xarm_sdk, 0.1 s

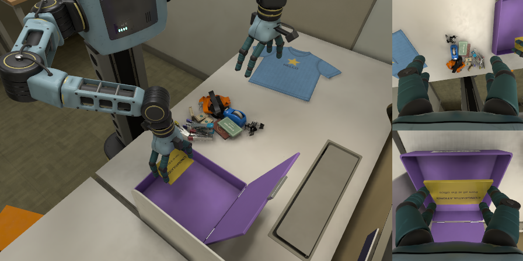R 555 -173 876, 17 3 -98, -19 98 0, 101, tips 19 -57 131, 19 60 131, -19 52 133, -19 -53 133. L 548 154 1080, 0 0 -100, 0 -100 0, 112, tips 19 66 131, 19 -66 131, -19 -66 131, -19 66 131. Base. Camera 944 -410 1563, -49 41 -77, 64 77 0
right.set_servo_cartesian([554.9, -172.7, 875.6, -180.0, 10.1, -168.8])
right.set_gripper_position(770)
right.move_thumb(18.5, -57.1, 130.8)
right.move_index(18.6, 60.3, 131.0)
right.move_middle(-18.6, 52.3, 133.3)
right.move_ring(-18.6, -52.7, 133.4)
left.set_servo_cartesian([547.8, 154.1, 1079.8, -179.9, 0.1, 0.1])
left.set_gripper_position(850)
left.move_thumb(18.6, 66.1, 131.0)
left.move_index(18.6, -66.1, 131.0)
left.move_middle(-18.6, -66.1, 131.0)
left.move_ring(-18.6, 66.1, 131.0)
base.move(0.0, 0.0, 0.0)

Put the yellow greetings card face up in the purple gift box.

right.set_servo_cartesian([594.1, -164.8, 852.8, -179.7, 10.9, -168.7])
right.set_gripper_position(662)
right.move_thumb(18.5, -54.4, 131.6)
right.move_index(19.6, 55.1, 132.1)
right.move_middle(-18.6, 56.8, 132.4)
right.move_ring(-18.6, -56.7, 132.2)
left.set_servo_cartesian([547.7, 153.8, 1079.7, -180.0, 0.1, 0.1])
